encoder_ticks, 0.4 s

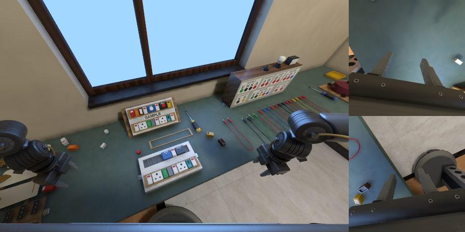R joints 95 63 -122 132 -68 -16 59, 342 -386 121, 0 0 -100, -99 -11 0, 50. L joints 96 79 -120 131 -70 -15 48, 304 453 122, 0 0 -100, 100 -3 0, 64. Torso joints 791. Base. Head 0 48. Camera 130 0 705, 67 0 -74, 0 -100 0
3130,2769,665,3550,1277,1867,2715,50,3135,2945,677,3541,1252,1874,2594,64,791,0,0,2048,2049,2594

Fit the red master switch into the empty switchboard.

3128,2760,666,3539,1278,1873,2713,50,3131,2937,676,3528,1257,1878,2586,64,791,14,0,2069,2048,2594
